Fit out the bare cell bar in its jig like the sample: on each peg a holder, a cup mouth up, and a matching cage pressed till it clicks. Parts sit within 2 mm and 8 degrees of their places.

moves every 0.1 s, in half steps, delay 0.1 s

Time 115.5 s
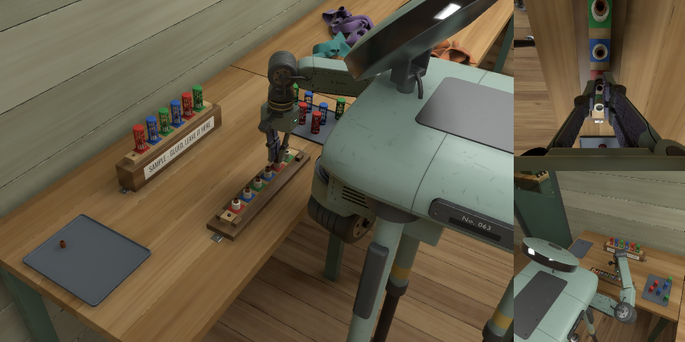C540 R513706516500600500416500554010e602658504

hold
R500502500
hold
hold
R500500500500500500513
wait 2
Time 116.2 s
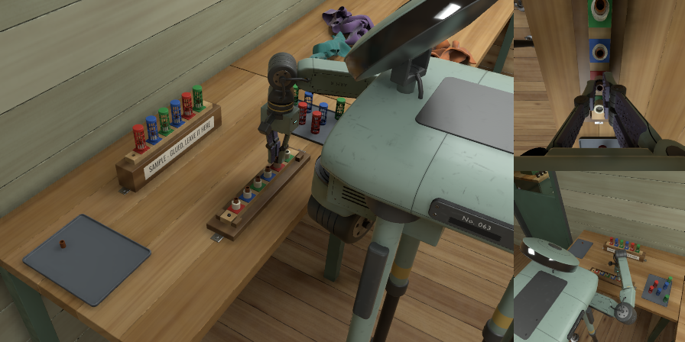C540 R513707516500600500416500554012e603658504

hold
hold
hold
R500490500
R499474499
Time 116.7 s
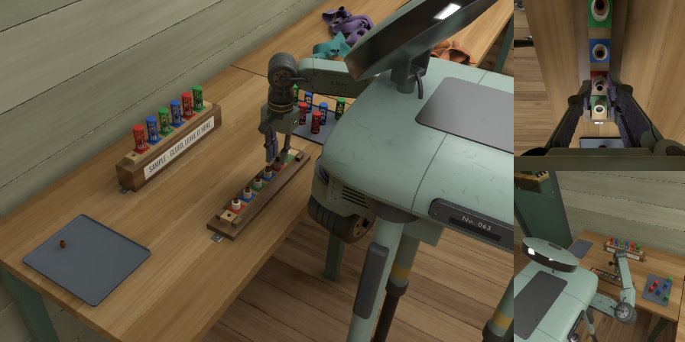C540 R513706516500600500416500554023e602658504

R487466494500500500503
R467468483
R442478469
R418486456
R405494450
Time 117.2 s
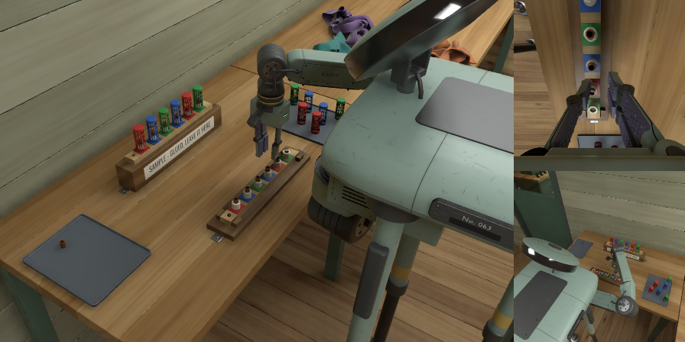C540 R503700510500600500416500554026e592651509

R401498446e395476548
R402500447500500500500e391494550
R403502450e386498543
R400504447e379512542
R402506447e381510530
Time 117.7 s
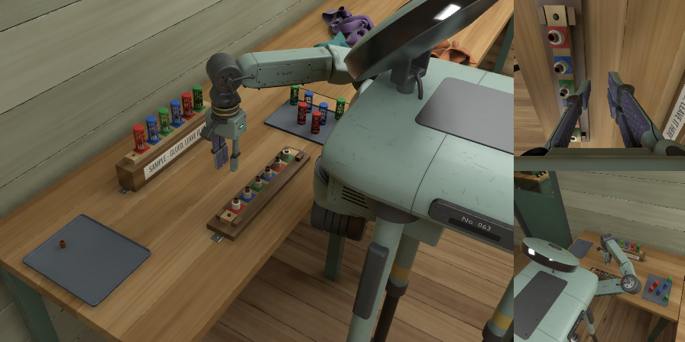C540 R477700496501600500416500554026e562648521

R402506447
R401506449e382504509
R400506447e374520505
R400508447e381516495
R403506450
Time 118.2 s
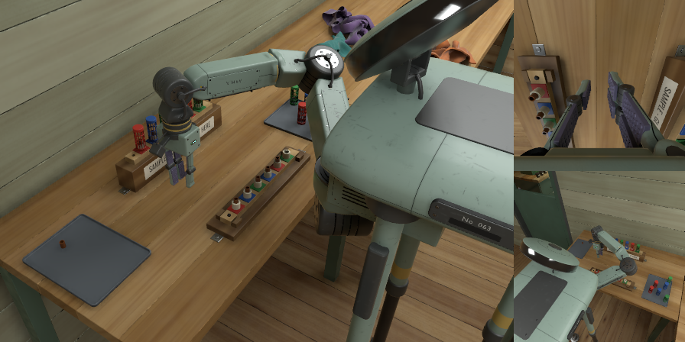C540 R451701482501600500416501554026e530650523

R401506449
R401506449
R403506450
R403506450
R404508451
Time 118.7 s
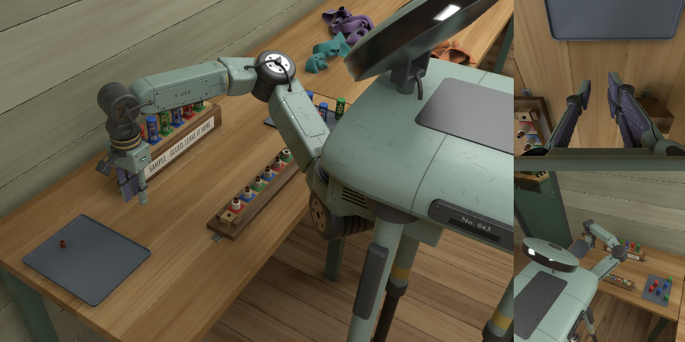C540 R425703468501600500416501554026e503649513

R404508451
R410508454
R411510455
R414514458
R420518460
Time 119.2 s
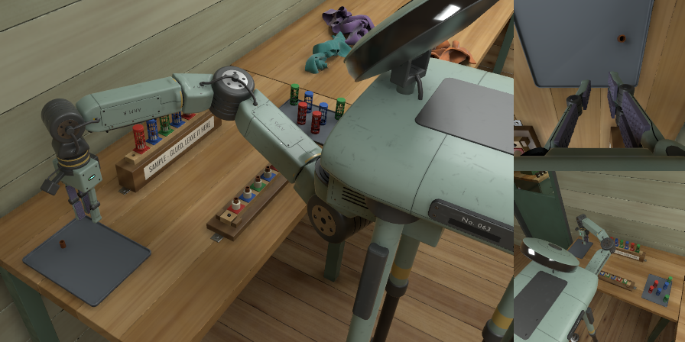C540 R401705455501600500416501554026e480653497

R427522464
R443526473
R467532486
R486528498
hold
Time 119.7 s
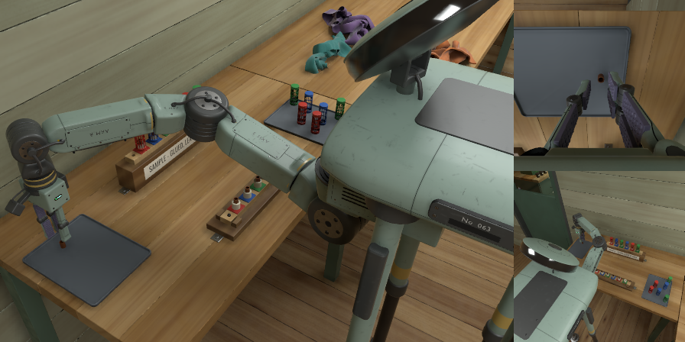C540 R389712449501600500416500554026e471658487

hold
hold
hold
R500510500
R500520500
R500526500
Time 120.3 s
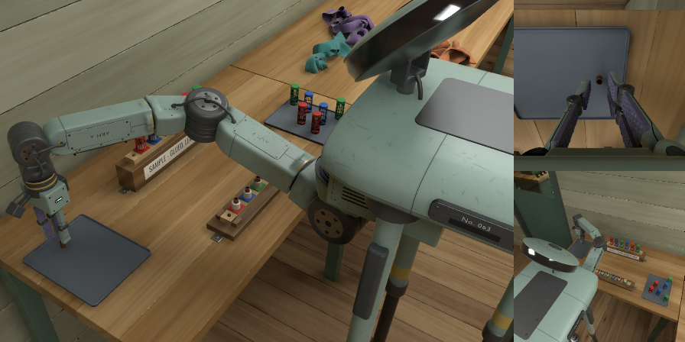C540 R389713449500600500416500554026e471659487

R500526500
R500518500
hold
hold
R500500500500500500481
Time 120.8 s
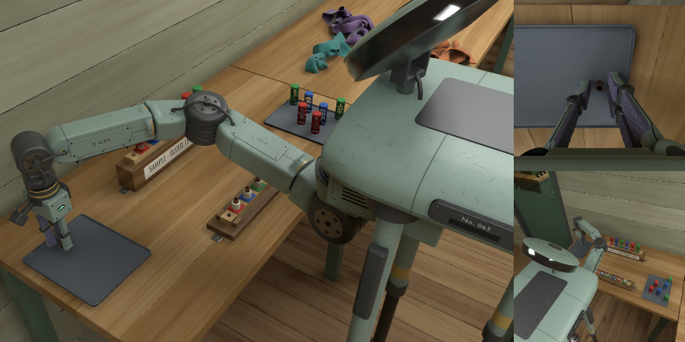C540 R389718449500600500416500554026e471661488

hold
hold
hold
hold
hold
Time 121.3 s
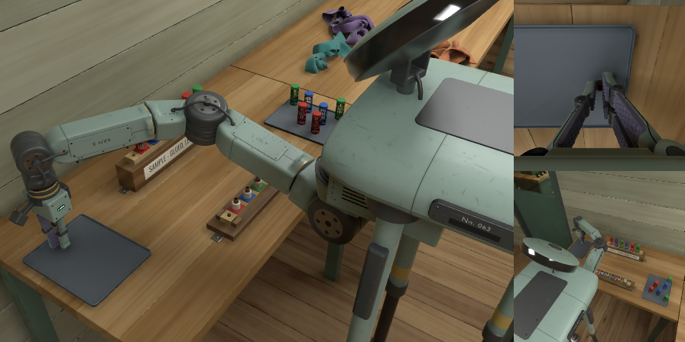C540 R389718449500600500416500554009e471661488

R501498501
R507484504
R516470509
R541464523
R567466539
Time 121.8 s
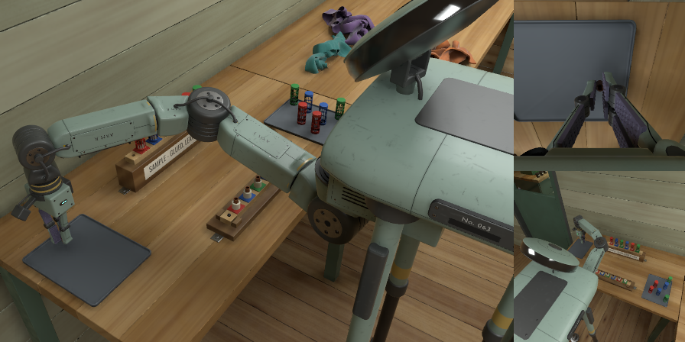C540 R393713451500600500416500554009e474658491

R588472552
R595478556
R601484558
R599484557
R601486561
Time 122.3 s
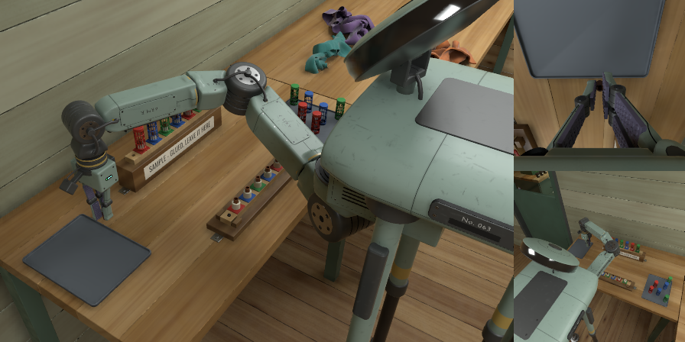C540 R417707466499600500416499554009e496652510

R602488560
R602490560
R601488558
R601488558
R601488558
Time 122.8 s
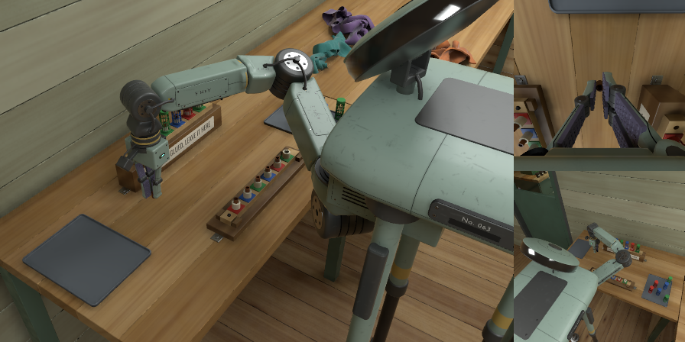C540 R444704481499600500416499554009e524650522

R599490560
R601490561
R602490560
R601488558
R599490557
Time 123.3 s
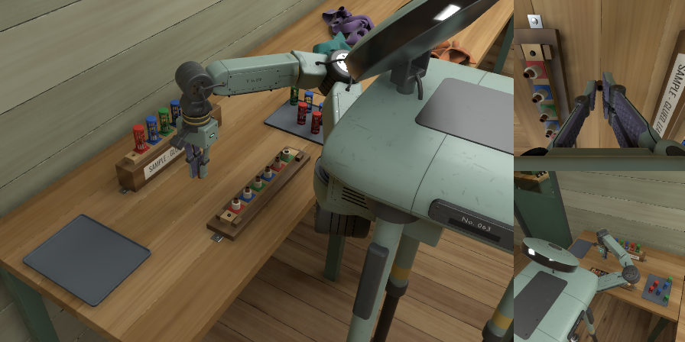C540 R470701496499600500416499554009e555654524

R602490560
R602490560e612520474
R596490557e608494458
R593492555e602492452
R595492556e595504451
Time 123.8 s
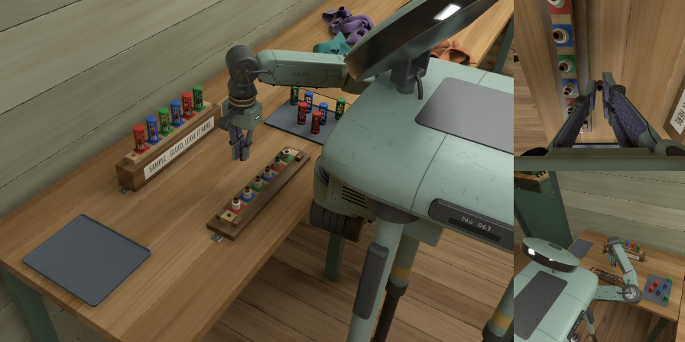C540 R495699511499600500416499554009e584656516

R589496553e585494445
R583500551e574494445
R579504547e564500450
R569512540e553492451
R547522529e535492464
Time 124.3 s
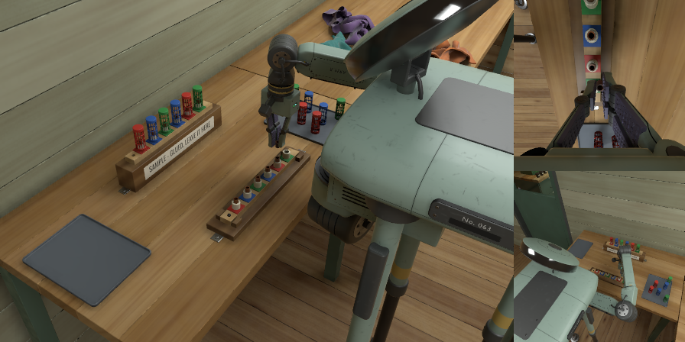C540 R517699524499600500416500554009e603656502

R523526513e518502484
R507520504
hold
hold
hold
hold
